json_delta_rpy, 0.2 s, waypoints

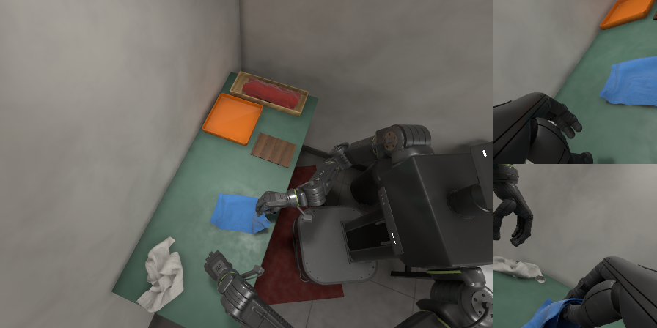R 479 -71 909, 62 29 -73, 79 -21 58, 0, tips 13 31 105, 18 42 105, 4 41 106, -11 38 102, -23 40 92. L 611 86 942, -1 0 -100, -65 76 0, 27, tips 13 -20 104, 18 -59 105, 4 -59 105, -11 -59 102, -24 -60 92. Base. Camera 533 107 1783, -2 -39 -92, -100 6 -1

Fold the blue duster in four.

{"right": {"position": {"x": 24.4, "y": -6.0, "z": 6.6}, "rotation": {"roll": 1.9, "pitch": 7.7, "yaw": 0.6}, "thumb": {"thumb_x": 1.7, "thumb_y": 24.4, "thumb_z": -10.0}, "index": {"index_x": -1.6, "index_y": -13.7, "index_z": -5.9}, "middle": {"middle_x": 0.4, "middle_y": -7.6, "middle_z": -4.4}, "ring": {"ring_x": 0.1, "ring_y": 0.4, "ring_z": -0.1}, "little": {"little_x": 0.1, "little_y": 0.5, "little_z": 0.0}}, "left": {"position": {"x": -0.6, "y": -0.2, "z": 0.1}, "rotation": {"roll": 0.0, "pitch": 0.1, "yaw": -0.1}, "thumb": {"thumb_x": 0.2, "thumb_y": 0.3, "thumb_z": 0.1}, "index": {"index_x": 0.0, "index_y": -0.1, "index_z": 0.0}, "middle": {"middle_x": 0.1, "middle_y": -0.6, "middle_z": 0.1}, "ring": {"ring_x": 0.0, "ring_y": 0.1, "ring_z": 0.1}, "little": {"little_x": 0.4, "little_y": -0.3, "little_z": 0.2}}, "base": {"forward": 0.0, "left": -0.1, "turn_left": 0.0}}
